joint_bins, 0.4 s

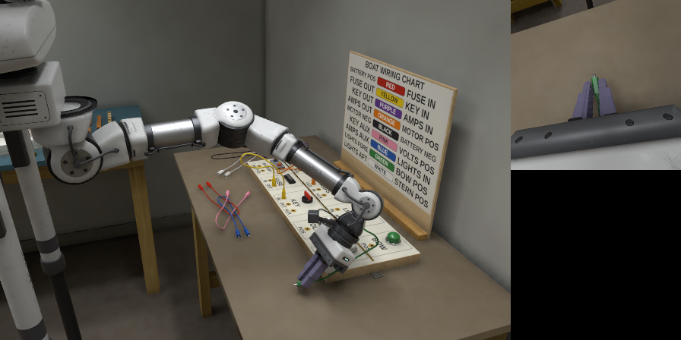R joints -11 94 117 66 -134 -94 -44, 696 -193 35, -63 2 -77, 3 100 0, 11. Torso joints 654. Base. Camera 351 -925 700, 27 86 -43, 95 -30 -1

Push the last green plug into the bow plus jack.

110 166 120 181 148 164 121 0 128 128 128 128
